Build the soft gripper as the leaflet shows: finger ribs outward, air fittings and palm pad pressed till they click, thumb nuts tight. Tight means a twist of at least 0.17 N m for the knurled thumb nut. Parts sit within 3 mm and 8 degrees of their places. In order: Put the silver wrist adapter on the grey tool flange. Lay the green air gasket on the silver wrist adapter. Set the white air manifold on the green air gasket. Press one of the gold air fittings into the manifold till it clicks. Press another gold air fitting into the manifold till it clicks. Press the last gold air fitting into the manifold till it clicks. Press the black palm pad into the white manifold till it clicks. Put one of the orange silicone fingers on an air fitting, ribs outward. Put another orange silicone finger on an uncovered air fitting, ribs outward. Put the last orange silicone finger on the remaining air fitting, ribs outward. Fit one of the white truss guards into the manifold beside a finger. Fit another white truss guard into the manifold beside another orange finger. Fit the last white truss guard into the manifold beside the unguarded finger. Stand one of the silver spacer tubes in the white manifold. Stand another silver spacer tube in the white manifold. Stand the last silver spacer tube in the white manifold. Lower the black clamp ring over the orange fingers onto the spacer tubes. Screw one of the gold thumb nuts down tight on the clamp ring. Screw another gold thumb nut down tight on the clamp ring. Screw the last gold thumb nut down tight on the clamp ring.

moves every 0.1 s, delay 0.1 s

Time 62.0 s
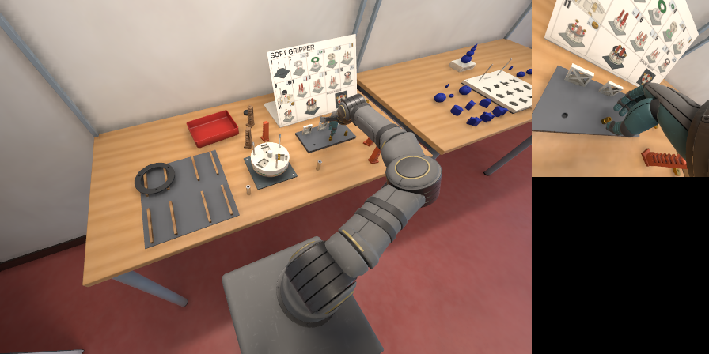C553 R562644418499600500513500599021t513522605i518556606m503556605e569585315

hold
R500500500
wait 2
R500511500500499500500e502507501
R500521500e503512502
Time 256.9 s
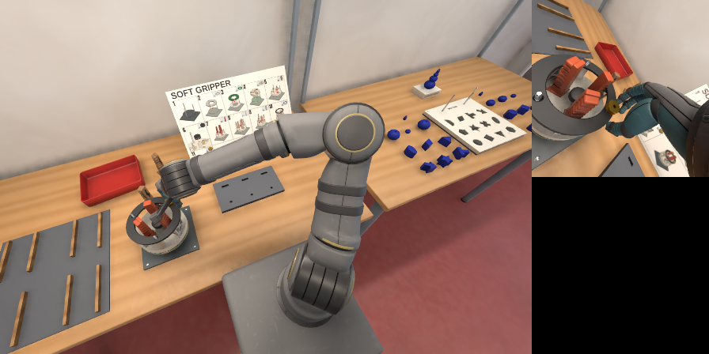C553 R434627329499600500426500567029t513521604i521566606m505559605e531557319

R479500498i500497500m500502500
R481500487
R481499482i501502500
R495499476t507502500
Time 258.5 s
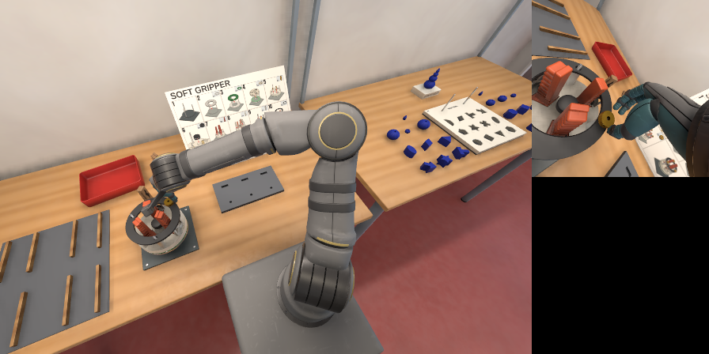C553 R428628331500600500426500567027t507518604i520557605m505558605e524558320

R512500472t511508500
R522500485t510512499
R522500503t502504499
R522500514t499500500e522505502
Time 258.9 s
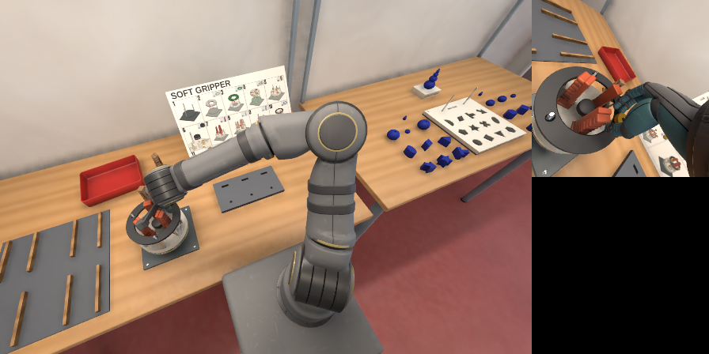C553 R429627324499600500426499567028t514520604i520558605m506562606e524555318

R522501518m499491498
R507501524t498499500m499490498
R488501529t499499500i498490499m499492499
R478500516i498489499m500499500
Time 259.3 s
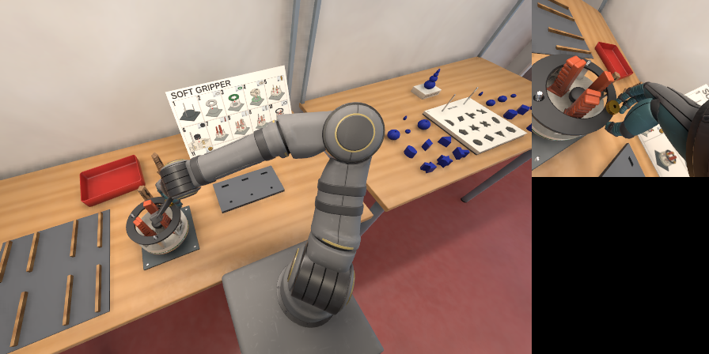C553 R434627329499600500426500567029t514520604i521566606m505559605e530557319

R481500499i499496499
R490499490i500501500m500503500
R496499490i500502500
Rt505502500
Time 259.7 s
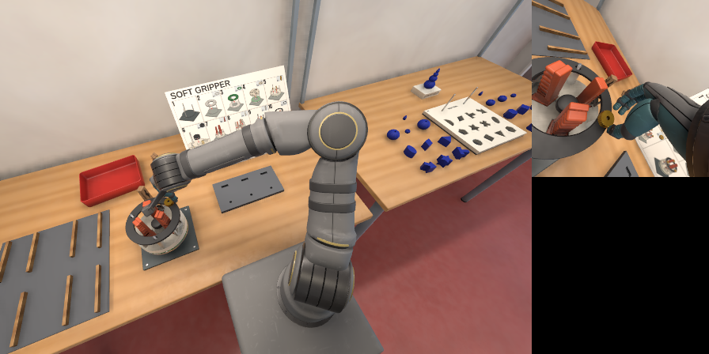C553 R428628331500600500426500567026t508518604i520557605m505558605e524558320

Rt507504500
Rt508505500
Rt509506500
Rt509507500
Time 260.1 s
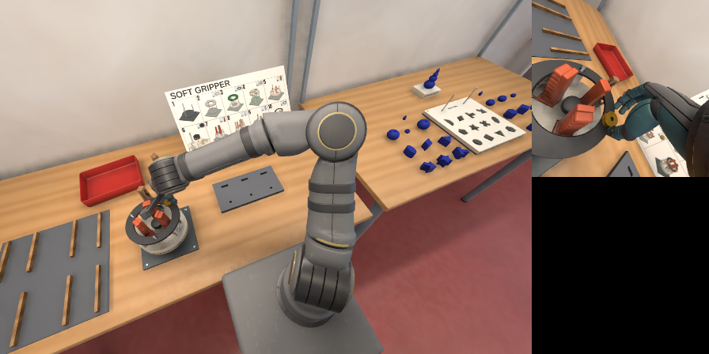C553 R428627330500600500426500567030t509516604i520558605m505559605e524557320

R496500499t509508500
R487500496t508509499
R485500490t507510499
R499500479t507513498e497496496
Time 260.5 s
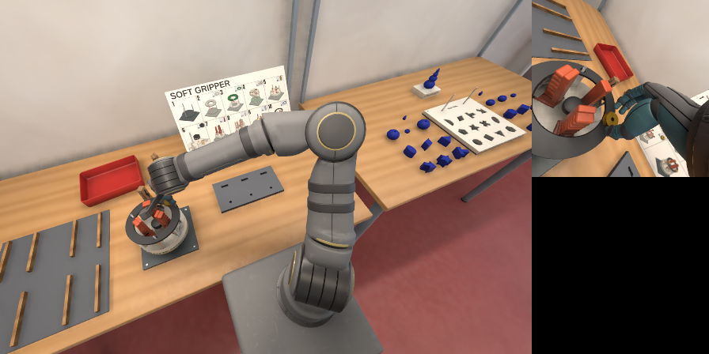C553 R427628330500600500426500567032t512514605i520558605m505559605e523557320

R517500477500501500500t504515498e513494492
R524500490t499505499
R522499507t495497500
R522500516t495494501m500494499
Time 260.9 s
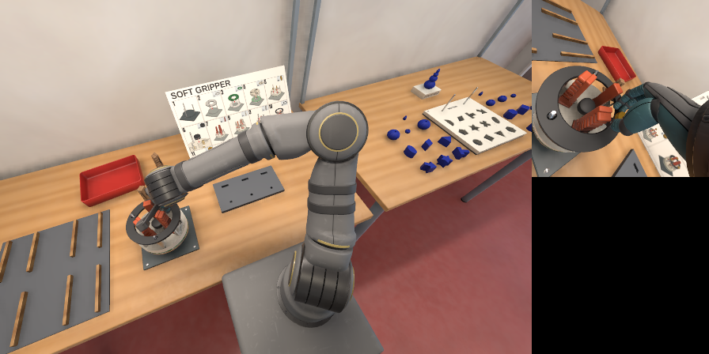C553 R429627324499600500426500567022t518526604i520558605m505564606e525556318

R520500519t496495501m500490499
R503501525m500490499
R485501526i498490499m500496499
R478500512i499491499m500501500
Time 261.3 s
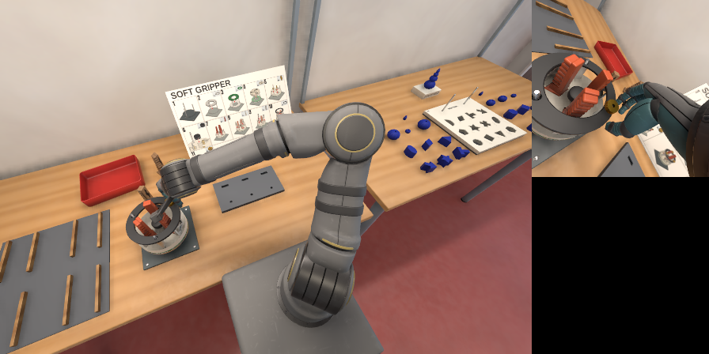C553 R434627329500600500426500567028t513521605i521564606m506558605e530557318

R480500495i500498500
R481499486e479500501
R483499481i500502500
R498499474t507503500
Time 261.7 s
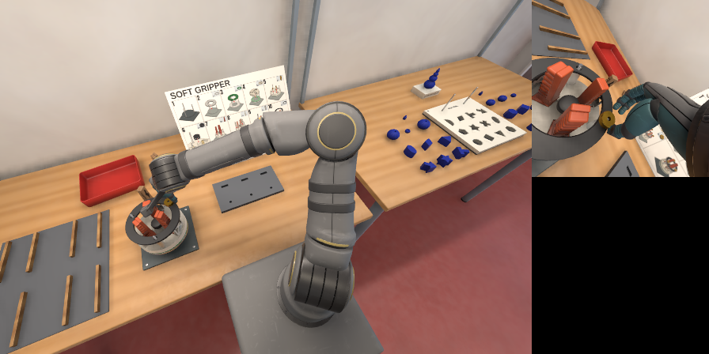C553 R427628331501600500426500568028t506517605i520557605m506558605e523557320

R515500473t511509499i500501500
R522500489t509511499
R522500506t502503499
R522501515t499500500
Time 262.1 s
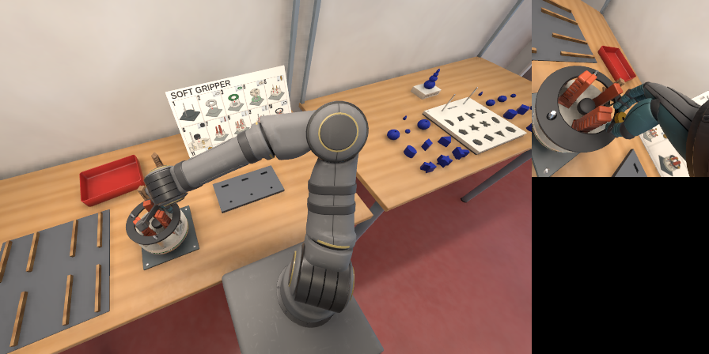C553 R429627324500600500426500567028t514520604i520559605m506564606e525555318

R520501519m498490498
R504501526i499495500m498490498e504508509
R486500527i498490499m499495499e487510513
R478500512i498490499m501500500
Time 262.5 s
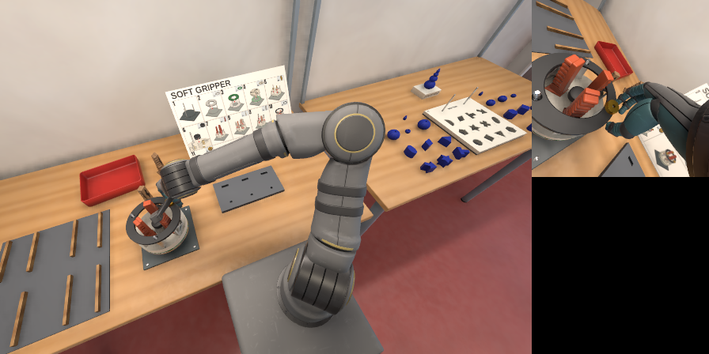C553 R433628331500600500426500567026t513521604i521562606m505557605e528557320

R479500495i500498499m501502500
R480500485i500501500
R483499481
R499499474t508503501
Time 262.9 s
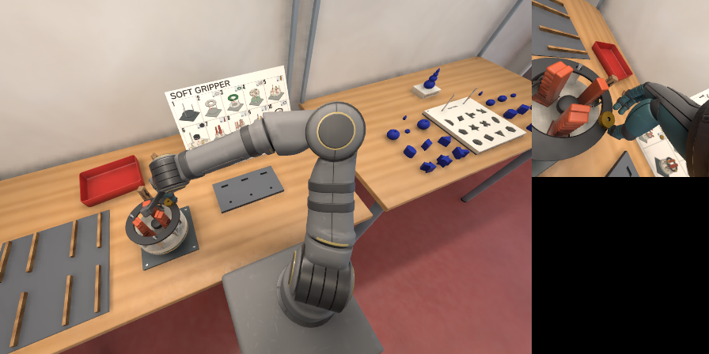C553 R427628331501600500426501568028t506517604i520557605m506558605e523558320

R515499473t512509500
R522500488t509511499e520495493
R522500506t502503499
R523501515t498500500
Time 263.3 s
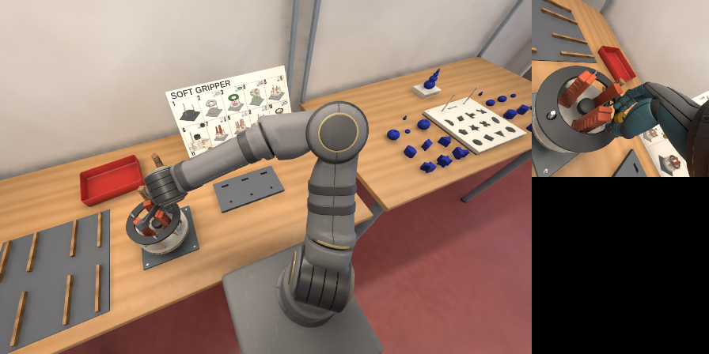C553 R429627324500600500426500567028t515520604i520558605m506564606e524555317

R520501519m498490499
R504501526m498489498
R486501528i497489499
R478500513i498490499m500499500
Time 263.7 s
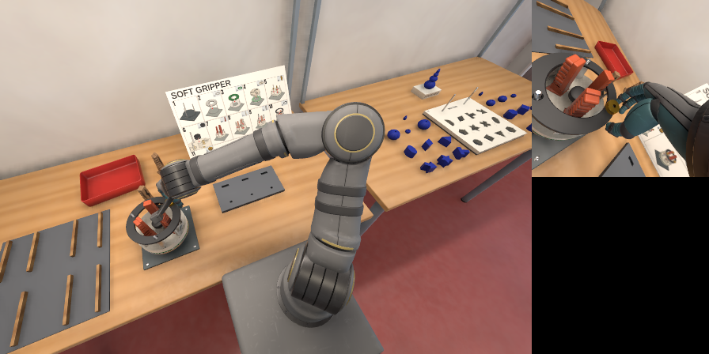C553 R434628329500600500426500567029t513520604i521565606m505558605e530556318

R480500495i500498499m501502500
R481499485i500501500m501503501e479500501
R483499481
R498499474t508503500
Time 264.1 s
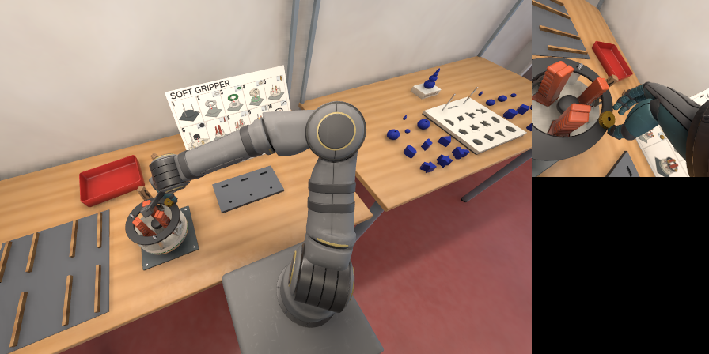C553 R427628331501600500426500568027t506518604i520557605m505558605e523557320

R514499471t515506501
R520499486t517510501
R521500506t505504500
R523501515t499500500
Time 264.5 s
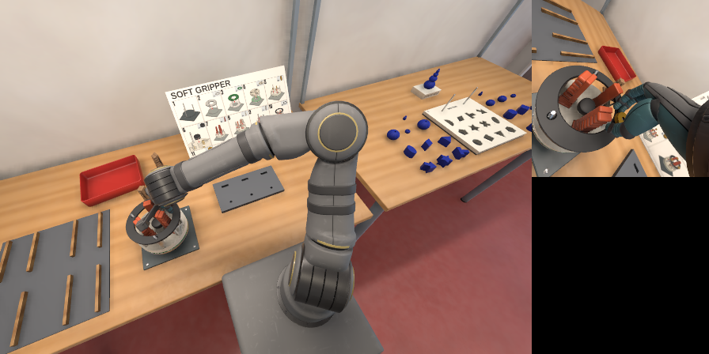C553 R429628324500600500426500567028t515520605i520558605m506564607e524555318

R520500519t496499500m498491498
R505500526m498490497e505508508
R487500528t498499500i497490499m499491497
R479500513i499491499m500499500
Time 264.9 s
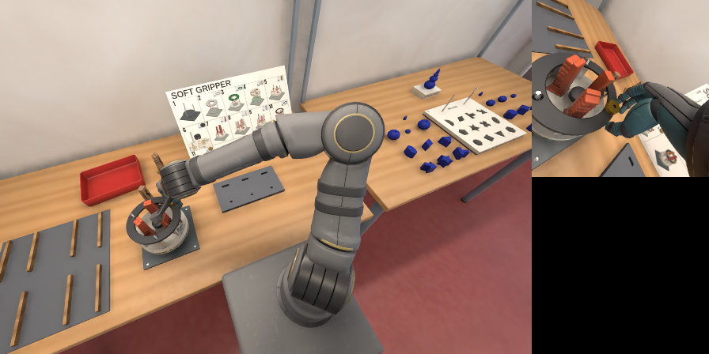C553 R433628330500600500426500567026t513521605i520562606m505557605e528557319

R483501495i500498500m501502501
R495500484
R502500482i500502500
Rt506501500m500501500
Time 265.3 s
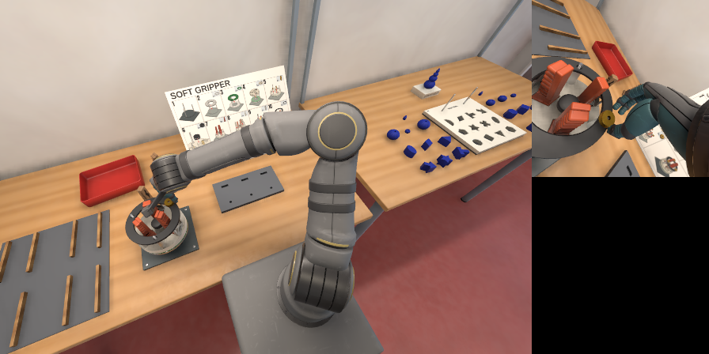C553 R428628331500600500426500568026t508519604i520557605m506558605e524557319

R502500494t506502500
Rt503501500
Rt500501500
Rt499500500
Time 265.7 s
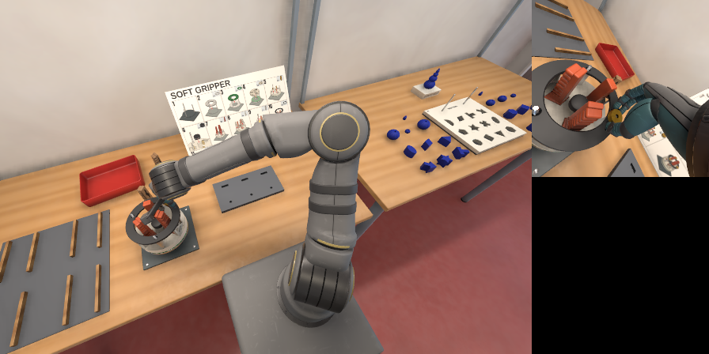C553 R429628328500600500426500567026t513520604i520559605m506559605e525556318

Rt499501500i500499500m500499500
Rt499506500i500494500m500493500
Rt499509500i500491500m500491500
Rt501512497i499495499m500495498
Rt503525490i498490496m499490494
Rt505537480i497484493m499484491
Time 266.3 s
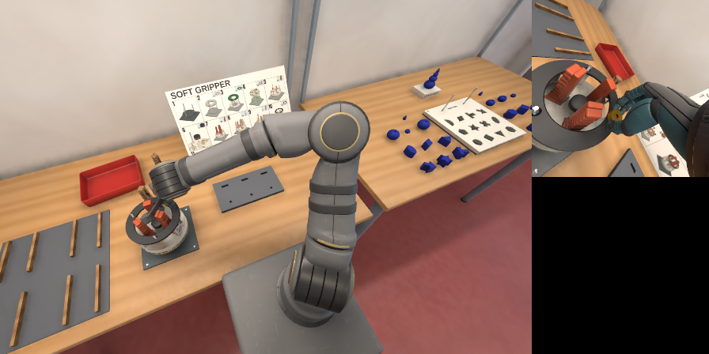C553 R429628328500600500426500568018t513523605i520554605m506555605e525556318

Ri498483493m499483491
Rt505537480i498481492m499482491
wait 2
Ri496482493
R500499501500509500500
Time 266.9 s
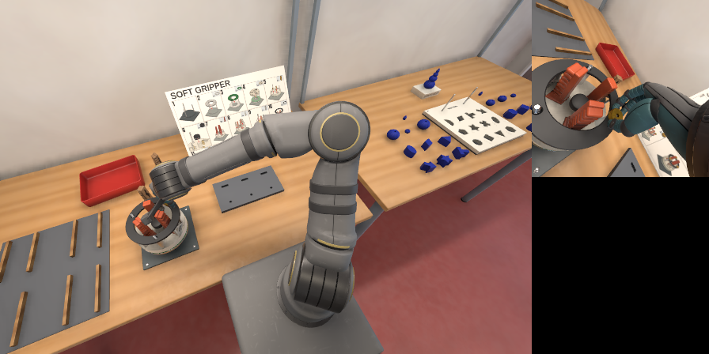C553 R429628328500600500426500567015t513526604i521553605m504554604e525556319

R500499501500521500500
R500499502500532500500e474488485
R500499502500538500500
R500499502500539500500
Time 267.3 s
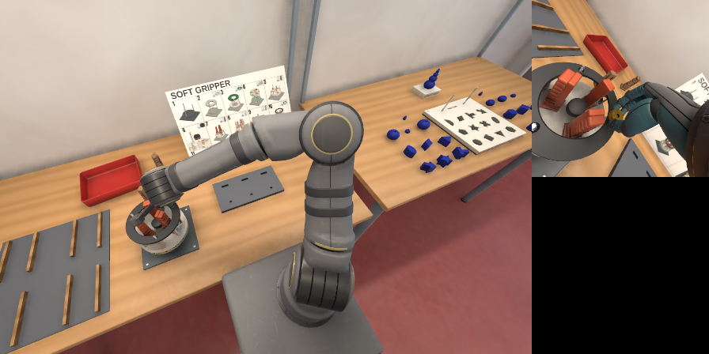C553 R429628328500600499443501582016t511525604i519554605m504554604e521554316

R501499502501536500500
R501499502501532500500e473501494
R502499502501527500500
R502499502500524500500
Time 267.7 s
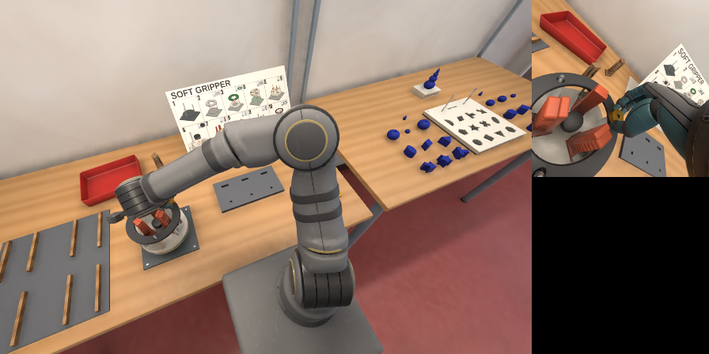C553 R429628328500600500478500598015t508526604i519553605m505554605e511552312

R503499502500522500500
R503499502500520499500t513537480m500481491
R503499502500518499500
R503499502500517499500
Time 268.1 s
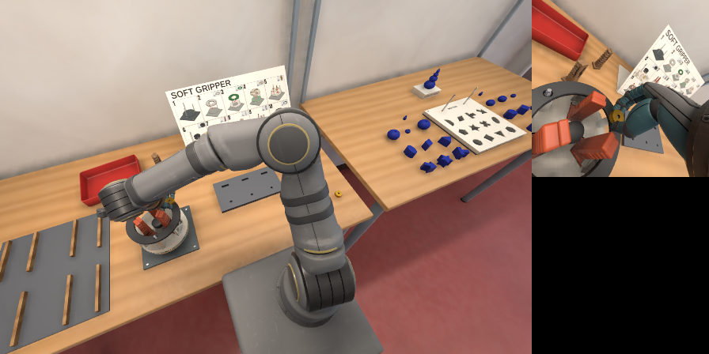C553 R429628328500600500502500600015t506526603i520552605m509555605e505553312

R501499501500516500500t515537479m494480490
R501499501500516500500
R502499501500516500500t517537479e488507504
R502499501499517500500
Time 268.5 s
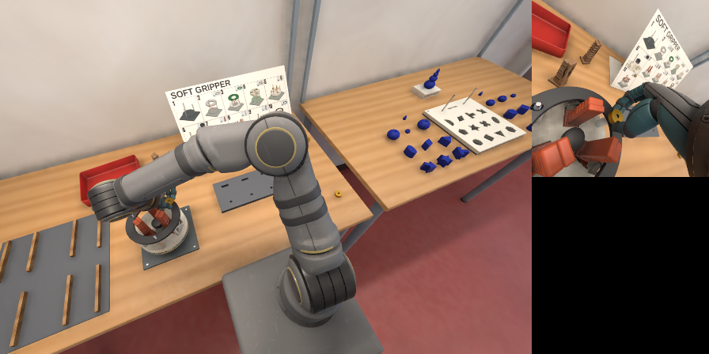C553 R429628328500600500520500598014t505526603i520553605m507554605e501555311

R501499501499517500500t518537478i497482492m498482491
R501499501500514500500
R500499501500509500500t519538478m498483491
hold
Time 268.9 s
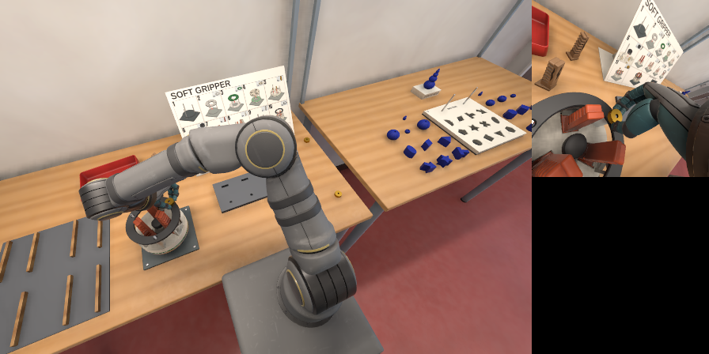C553 R430628328500600500537500593014t507526603i517554605m505552604e496557312

hold
Rt516537478i500479491m502492497
Ri500478491m503494498
Rt512526489i500485495m502496498
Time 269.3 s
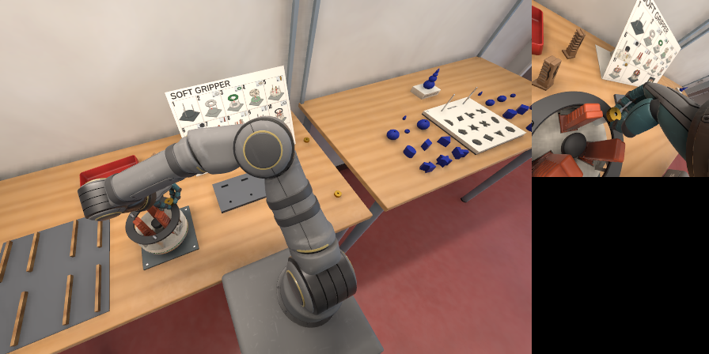C553 R430628328500600500538500593011t509527603i518555605m503547603e496557313

Rt502506499i498496499m499498499
Rt499499500i497501500m497500499
Rt499499500i498502500m498500499
Rt501499499i499502500m499501499
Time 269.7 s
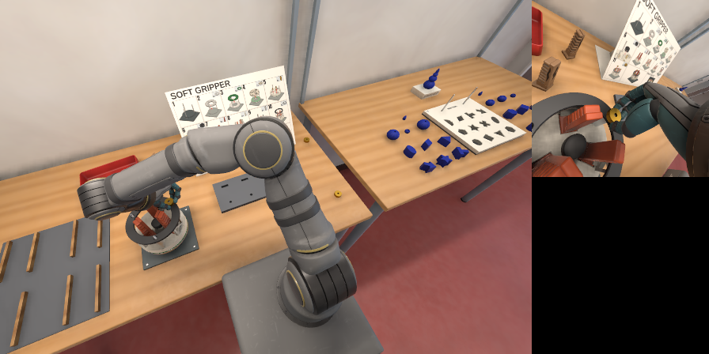C553 R429628328500600500538500592015t507524604i518556605m502549603e496557312

Rt502499500i499503500m499502500
Rt503493500i500506500m500508501
R500500501t505493500i501505500m501511501
Rt505494500i502502500m504512502
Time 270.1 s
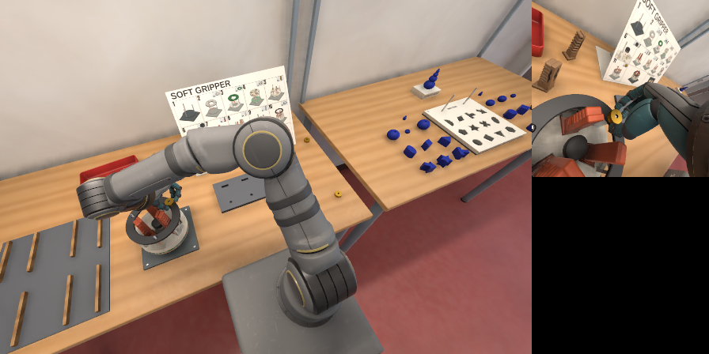C553 R429628328500600500538500592024t509520604i517560605m501554603e496558312

Rt503499500i502499500m503505501
Rm503501501
Ri501499500
hold
hold
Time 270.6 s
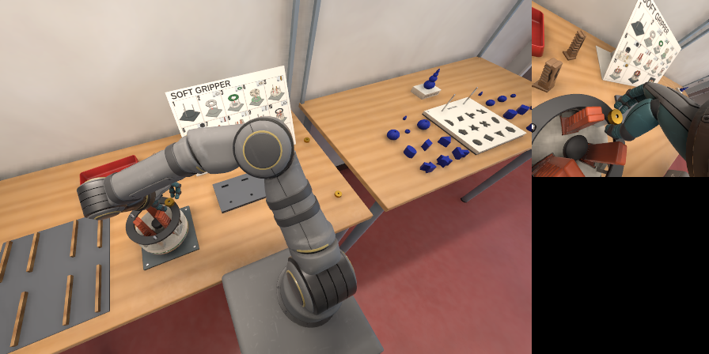C553 R429628328500600500538500592031t512517604i520561605m505561605e496557312

R501496501
R501486501
R503474502500499500500
R511466505500497500500
R523463510500493500500e534479487
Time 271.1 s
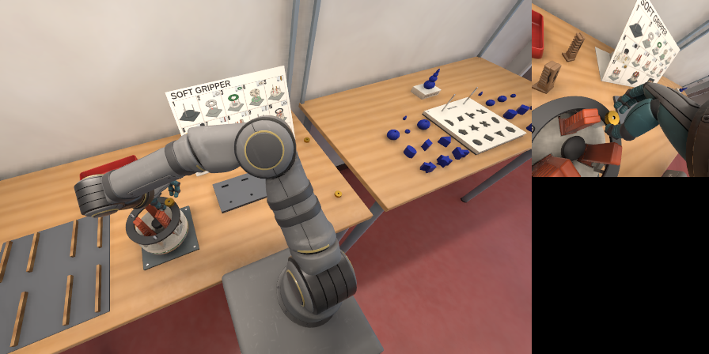C553 R429625328500600500538500593031t513517604i520561605m505561605e497556311

R538466517500488500500e551473481
R549470522500485500500e562472474
R554477524500483500500e567479477
R556481524500483499500e569492490
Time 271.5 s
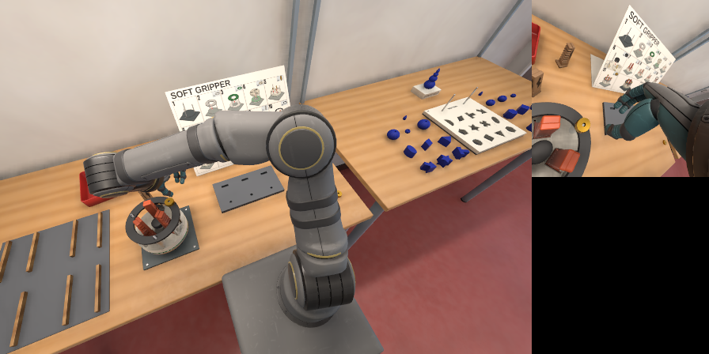C553 R439614332499600500528501596031t513517604i520561605m505561605e511548306

R559484526500482499500e576508505
R563483527500481499500e584523513
R567484527501480500500
R570486525501480500500
